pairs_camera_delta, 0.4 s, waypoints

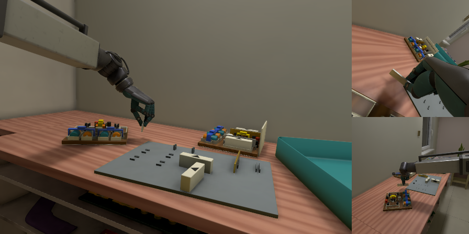R -118 20 803, -3 98 18, 99 0 14, 0, tips 15 42 121, 22 55 121, 6 54 122, -8 29 64, -17 31 56. Base. Camera 244, 6 -98 -18

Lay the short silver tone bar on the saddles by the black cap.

position x=-96 y=-16 z=+53 rotation rx=+0.1 ry=-0.4 rz=+0.3 thumb thumb_x=+6 thumb_y=+37 thumb_z=-26 index index_x=-3 index_y=-21 index_z=-9 middle middle_x=-2 middle_y=-20 middle_z=-12 ring ring_x=+0 ring_y=+0 ring_z=-1 little little_x=+1 little_y=-1 little_z=+1 | base forward=+0 left=+0 turn_left=+0.0
